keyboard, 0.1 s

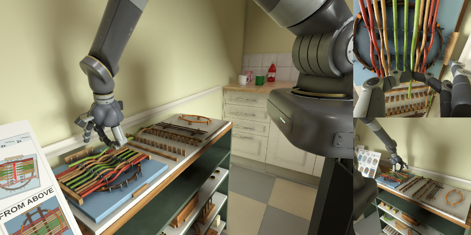R -245 291 607, -10 97 21, -81 -20 55, 1, tips 0 -13 158, 30 98 175, 0 11 160, -30 97 175. Base. Camera 390, -1 31 95, 100 4 0

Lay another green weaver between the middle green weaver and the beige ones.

> a3 f7 s3 x1
